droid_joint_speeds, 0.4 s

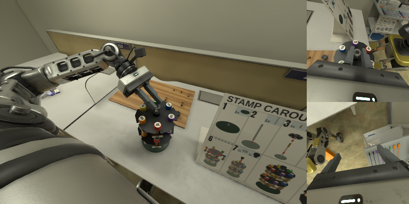R joints 105 33 65 109 72 101 34, 57 -572 282, 0 0 -100, 0 -100 0, 110. L joints 33 76 -28 125 -49 68 -59, 317 160 242, -8 -84 -54, -99 11 -1, 21. Torso joints 355. Base. Head 31 45. Camera 110 43 481, 61 37 -70, 52 -85 0

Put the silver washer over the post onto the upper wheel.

[0.00, 0.00, 0.00, 0.00, 0.00, 0.00, 0.00, 0.00, 0.00, -0.03, -0.02, -0.02, -0.02, 0.03, -0.03, 0.84, 0.000, 0.000, 0.000, 0.000, 0.00, 0.00]
